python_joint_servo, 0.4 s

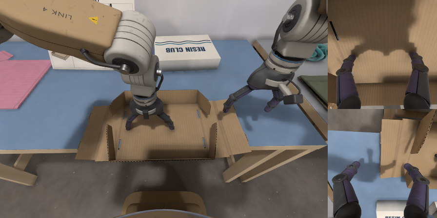R joints 134 32 -118 114 -72 28 78, 368 -247 905, 0 0 -100, -2 100 0, 107, tips 0 -63 146, 0 61 147. L joints 118 -4 -114 97 -61 21 -78, 358 47 815, 1 0 -100, 2 -100 0, 126, tips 0 75 146, 0 -74 146. Torso joints 373. Base. Head 0 52. Camera 109 -1 1235, 61 0 -79, 0 -100 0
right.servo_j([2.343, 0.553, -2.055, 1.995, -1.256, 0.495, 1.354])
right.gripper.move(0.107)
right.move_thumb(0.000, -0.063, 0.146)
right.move_index(0.000, 0.061, 0.147)
left.servo_j([2.068, -0.068, -1.995, 1.689, -1.073, 0.366, -1.366])
left.gripper.move(0.126)
left.move_thumb(0.000, 0.075, 0.146)
left.move_index(0.000, -0.074, 0.146)
torso.move(0.373)
base.move(0.000, 0.000, 0.000)
head.move(0.001, 0.906)

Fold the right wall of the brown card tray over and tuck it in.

right.servo_j([2.352, 0.641, -2.100, 1.997, -1.283, 0.471, 1.253])
right.gripper.move(0.121)
right.move_thumb(0.000, -0.069, 0.146)
right.move_index(0.000, 0.069, 0.147)
left.servo_j([2.053, -0.074, -2.006, 1.685, -1.066, 0.352, -1.366])
left.gripper.move(0.117)
left.move_thumb(0.000, 0.070, 0.148)
left.move_index(0.000, -0.063, 0.150)
